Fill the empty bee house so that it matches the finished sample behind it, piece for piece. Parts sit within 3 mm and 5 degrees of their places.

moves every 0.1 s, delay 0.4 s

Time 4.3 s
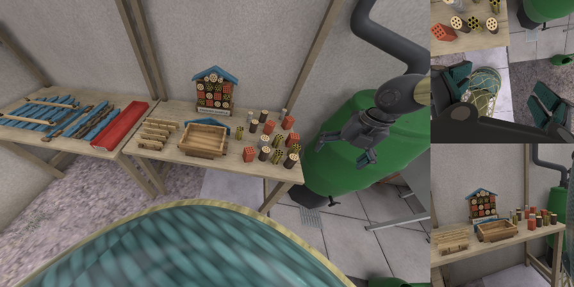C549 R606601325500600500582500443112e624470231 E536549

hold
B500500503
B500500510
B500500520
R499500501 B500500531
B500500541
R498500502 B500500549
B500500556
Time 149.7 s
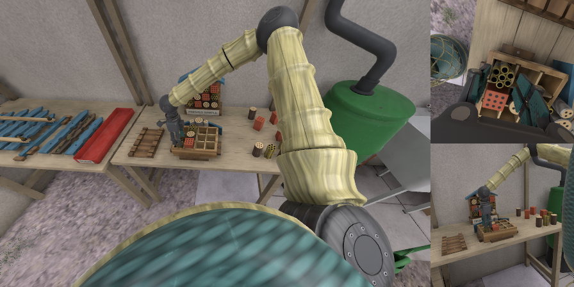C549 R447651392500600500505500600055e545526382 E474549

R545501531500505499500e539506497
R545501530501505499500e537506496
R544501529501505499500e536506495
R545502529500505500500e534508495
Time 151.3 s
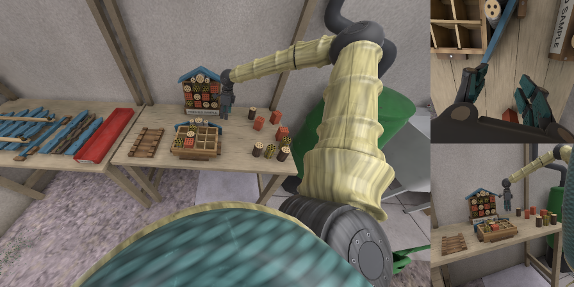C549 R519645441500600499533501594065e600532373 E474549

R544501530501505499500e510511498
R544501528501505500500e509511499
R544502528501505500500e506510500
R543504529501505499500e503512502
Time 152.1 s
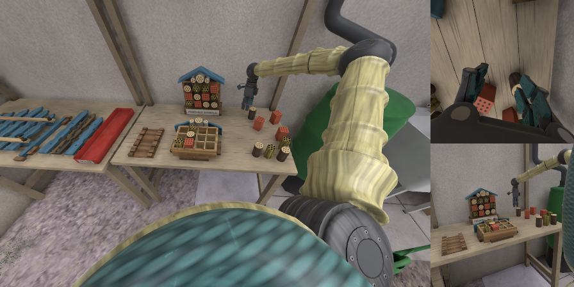C549 R557647466500600500547500588065e611541370 E474549

R505507504
hold
hold
hold
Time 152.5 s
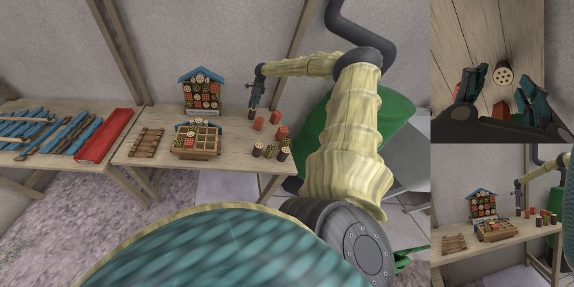C549 R570651475500600499551500586065e610547372 E474549

R500499499
hold
hold
hold
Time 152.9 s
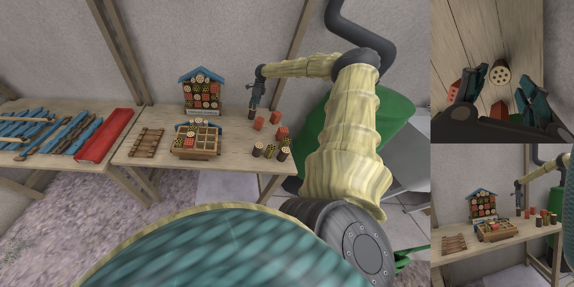C549 R571652476501600500551500586065e610547372 E474549

hold
hold
R499499499
R498499499
hold
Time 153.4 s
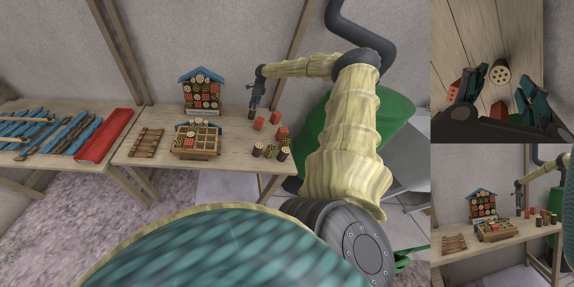C549 R571652476501600500551500586065e610547372 E474549

hold
hold
R499500498
R498502497
R498506497
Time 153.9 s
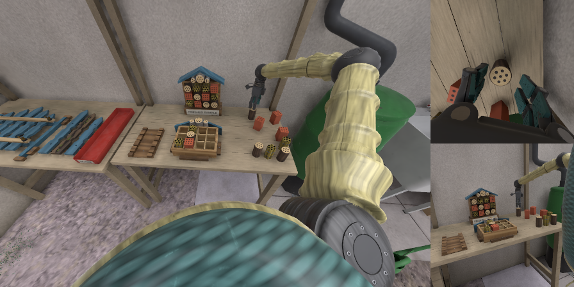C549 R570652475501600500551500586065e610547372 E474549

R499509498
R499515498
R499518499e499510502
R500516499
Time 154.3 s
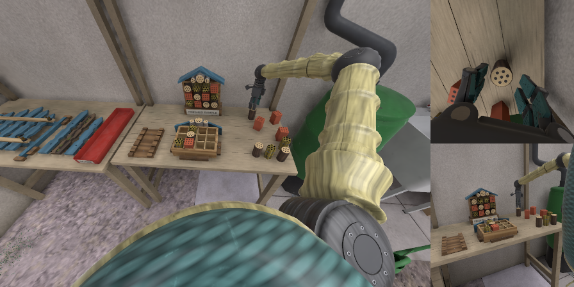C549 R570653475501600500551500586065e610548372 E474549

R500510500
hold
hold
R499499498500500500477
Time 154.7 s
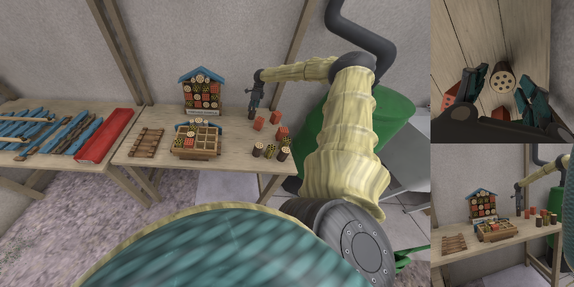C549 R570660474501600500551500586065e610551373 E474549

hold
hold
hold
hold
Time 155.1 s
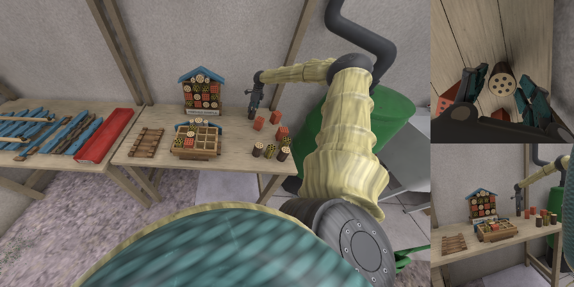C549 R570661475501600500551500586065e609551374 E474549

hold
R497489498
R492478496500500500490
R479470492500498500500
R467468486500496500500e500483496
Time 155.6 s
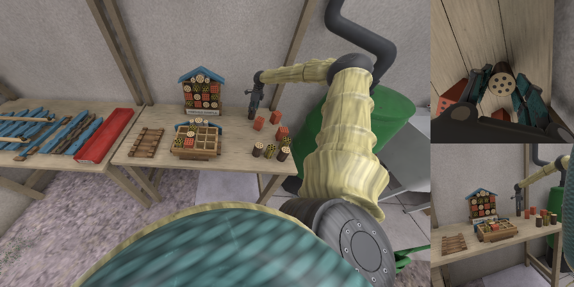C549 R570661474501600500551500586050e610551373 E474549

R458472482500495499500e497483497
R454478481500495500500e493485500
R451483480500495500500e488486503
R451487479499495500500e486488504
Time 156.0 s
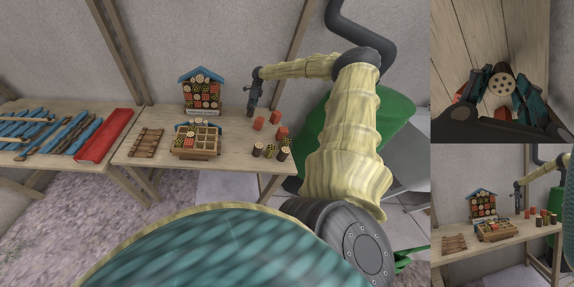C549 R563652472500600500549500587050e609547372 E474549

R451488480499494500500e485489504
R452489480500494501500
R453491480500495501500
R452490479499494500500e479489506
